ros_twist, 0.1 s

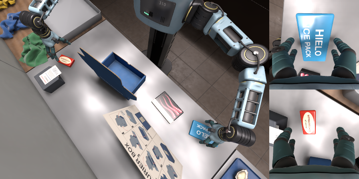R 551 -405 929, 0 0 -100, -99 -17 0, 112, tips 19 -66 131, 19 66 131, -19 66 131, -19 -65 131. L 485 583 855, 0 0 -100, 99 15 0, 102, tips 19 58 131, 19 -60 131, -19 -59 131, -19 60 131. Base. Camera 680 253 1577, -24 -19 -95, -55 83 -2

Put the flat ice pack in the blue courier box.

right_twist: {linear: {x: 0.000, y: 0.000, z: 0.000}, angular: {x: 0.00, y: 0.00, z: 0.00}}
right_gripper: {position: 0.112}
right_thumb: {thumb_x: 0.000, thumb_y: 0.000, thumb_z: 0.000}
right_index: {index_x: 0.000, index_y: 0.000, index_z: 0.000}
right_middle: {middle_x: 0.000, middle_y: 0.000, middle_z: 0.000}
right_ring: {ring_x: 0.000, ring_y: 0.000, ring_z: 0.000}
left_twist: {linear: {x: -0.002, y: 0.001, z: -0.015}, angular: {x: 0.00, y: 0.00, z: 0.00}}
left_gripper: {position: 0.094}
left_thumb: {thumb_x: 0.000, thumb_y: -0.035, thumb_z: -0.004}
left_index: {index_x: 0.000, index_y: 0.032, index_z: -0.003}
left_middle: {middle_x: 0.000, middle_y: 0.017, middle_z: 0.001}
left_ring: {ring_x: 0.000, ring_y: -0.010, ring_z: -0.002}
cmd_vel: {linear: {x: 0.000, y: 0.000}, angular: {z: 0.00}}
